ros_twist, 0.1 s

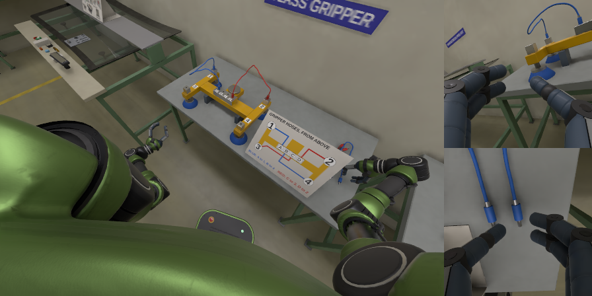R 550 -539 877, 0 0 -100, -37 -93 0, 28, tips 0 -23 146, 12 22 146, -12 22 146. L 514 552 905, 97 5 22, 14 -88 -45, 28, tips 0 23 145, 12 -22 146, -12 -22 146. Base. Camera 96 21 1631, 47 15 -87, 31 -95 0

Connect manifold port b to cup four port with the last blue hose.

right_twist: {linear: {x: 0.016, y: -0.009, z: -0.115}, angular: {x: 0.00, y: 0.01, z: 0.18}}
right_gripper: {position: 0.028}
right_thumb: {thumb_x: 0.000, thumb_y: 0.000, thumb_z: 0.000}
right_index: {index_x: 0.000, index_y: 0.000, index_z: 0.000}
right_middle: {middle_x: 0.000, middle_y: 0.000, middle_z: 0.000}
left_twist: {linear: {x: 0.000, y: 0.000, z: 0.000}, angular: {x: 0.00, y: 0.00, z: 0.00}}
left_gripper: {position: 0.028}
left_thumb: {thumb_x: 0.000, thumb_y: 0.000, thumb_z: 0.000}
left_index: {index_x: 0.000, index_y: 0.000, index_z: 0.000}
left_middle: {middle_x: 0.000, middle_y: 0.000, middle_z: 0.000}
cmd_vel: {linear: {x: 0.000, y: 0.000}, angular: {z: 0.00}}
